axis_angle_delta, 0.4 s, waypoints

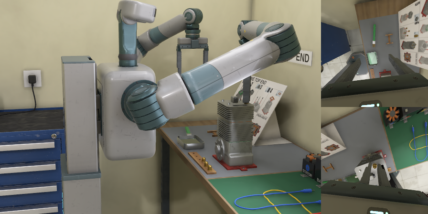R 519 65 1116, 0 0 -100, -50 -87 0, 22. L 421 434 1165, 0 0 -100, 100 -2 0, 108. Base. Camera -190 -1444 1428, 23 95 -21, 97 -24 0

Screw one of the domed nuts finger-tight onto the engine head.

right position: 0.0 -0.1 -0.1; rotation: 0.00 0.00 1.00 63.4
left position: 0.0 0.0 0.0
base: 0.0 0.0 0.0
